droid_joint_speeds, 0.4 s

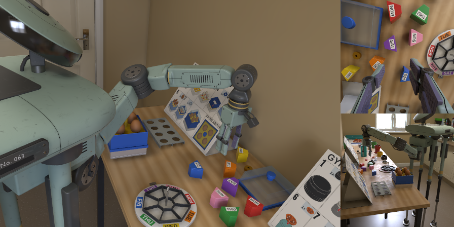R joints -15 114 76 89 65 103 31, 643 -283 183, 0 0 -100, -94 34 0, 50. Torso joints 618. Base. Camera -180 -563 716, 75 48 -46, 58 -81 11

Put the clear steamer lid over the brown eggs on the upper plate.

[0.00, 0.00, 0.00, 0.00, 0.00, 0.00, 0.00, 0.58, 0.000, -0.001, -0.045, 0.030]
